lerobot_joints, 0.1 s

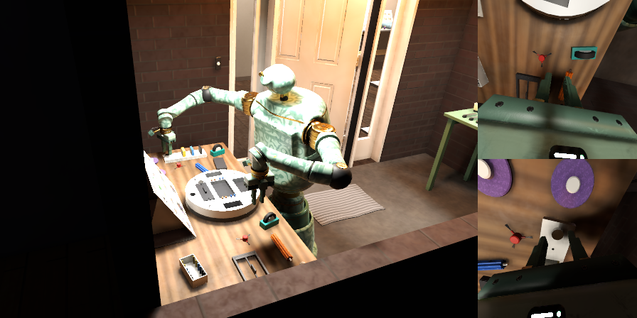R joints 87 80 -90 88 -119 90 -29, 450 -535 58, 0 0 -100, 18 -98 1, 40. L joints 99 58 -82 119 132 -118 -3, 442 252 179, 0 0 -100, -97 25 0, 24. Torso joints 261. Base. Camera 1227 1141 1022, -53 -69 -49, -80 60 3
{"right_j1.pos": 86.6, "right_j2.pos": 79.8, "right_j3.pos": -90.4, "right_j4.pos": 87.5, "right_j5.pos": -118.7, "right_j6.pos": 89.6, "right_j7.pos": -29.0, "right_grip.pos": 37, "left_j1.pos": 98.9, "left_j2.pos": 57.6, "left_j3.pos": -82.4, "left_j4.pos": 119.2, "left_j5.pos": 131.7, "left_j6.pos": -118.1, "left_j7.pos": -3.3, "left_grip.pos": 22, "t1.pos": 260.6, "forward.pos": 0.0, "left.pos": 0.0, "turn_left.pos": 0.0}

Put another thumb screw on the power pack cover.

{"right_j1.pos": 86.5, "right_j2.pos": 79.9, "right_j3.pos": -90.4, "right_j4.pos": 87.7, "right_j5.pos": -118.7, "right_j6.pos": 89.4, "right_j7.pos": -28.5, "right_grip.pos": 37, "left_j1.pos": 98.9, "left_j2.pos": 57.6, "left_j3.pos": -82.4, "left_j4.pos": 119.2, "left_j5.pos": 131.6, "left_j6.pos": -118.1, "left_j7.pos": -3.3, "left_grip.pos": 22, "t1.pos": 260.6, "forward.pos": 0.0, "left.pos": 0.0, "turn_left.pos": 0.0}
